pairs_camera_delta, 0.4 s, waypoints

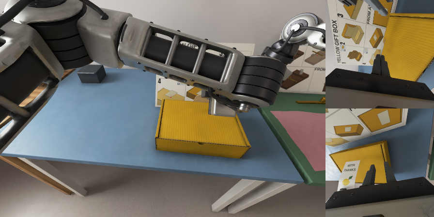R 284 -46 454, -25 69 68, 96 26 9, 26. L 146 -40 396, 7 -1 100, -7 100 2, 0. Base. Head 3 43. Camera 438, 0 -73 -68

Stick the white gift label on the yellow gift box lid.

R: position x=+0 y=+0 z=+0 rotation rx=+0.1 ry=-0.1 rz=-0.1 | L: position x=+6 y=+1 z=-1 rotation rx=-0.1 ry=+0.3 rz=+0.1 | base forward=+0 left=+0 turn_left=+0.0 | head pan=-0.1 tilt=+0.0
